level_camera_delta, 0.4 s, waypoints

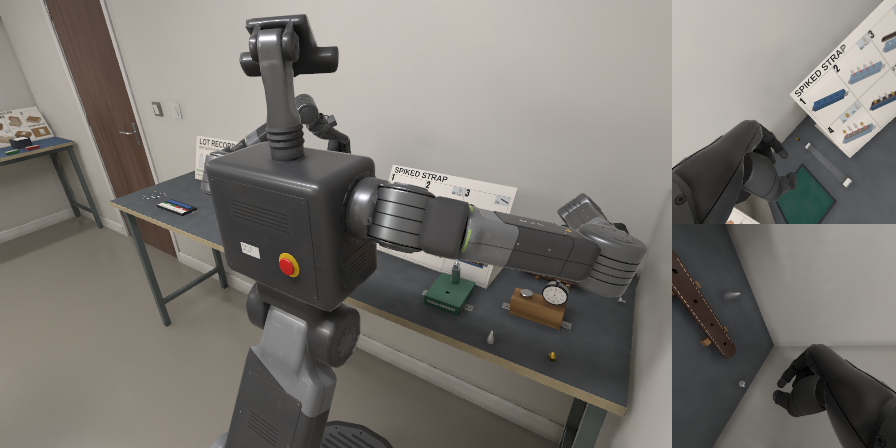R 681 578 820, 50 80 -33, 55 1 84, 0, tips 15 37 125, 16 56 125, 6 43 75, -10 40 66, -21 39 59. L -13 397 1211, 0 100 0, -78 0 -63, 12, tips 15 -28 124, 15 -66 125, 6 -44 74, -10 -40 66, -21 -39 59. Base. Camera 699, -3 45 89, 100 7 0

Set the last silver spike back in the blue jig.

R533576489501500500500t500501500i500500500m500500500r500500500l500500500 L500500500500500500499t500500500i500500500m500500500r500500500l500500500 B500500500
